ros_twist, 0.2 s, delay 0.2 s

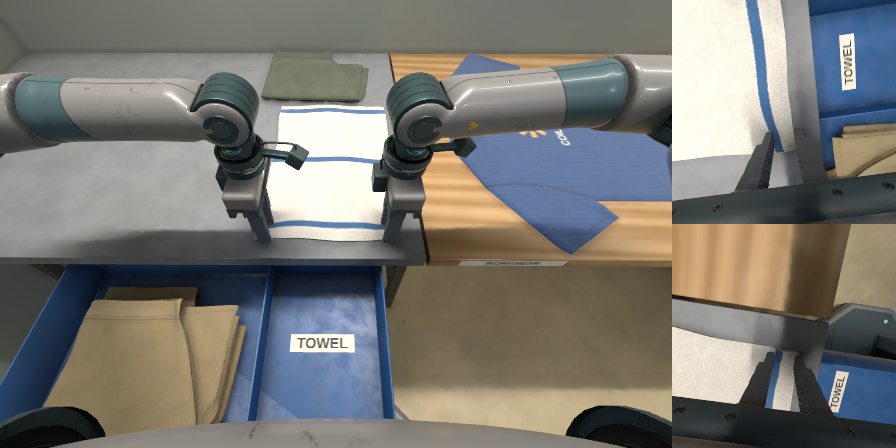R 464 -103 795, 0 0 -100, -100 0 0, 31. L 465 136 795, 0 0 -100, -100 0 0, 31. Base. Head 0 54. Camera 126 0 1286, 58 0 -82, 0 -100 0

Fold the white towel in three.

right_twist: {linear: {x: 0.009, y: 0.000, z: 0.000}, angular: {x: 0.01, y: -0.01, z: 0.00}}
right_gripper: {position: 0.026}
left_twist: {linear: {x: 0.013, y: -0.001, z: 0.000}, angular: {x: 0.00, y: 0.00, z: 0.00}}
left_gripper: {position: 0.025}
cmd_vel: {linear: {x: 0.000, y: 0.000}, angular: {z: 0.00}}
head: {pan: 0.00, tilt: 0.00}
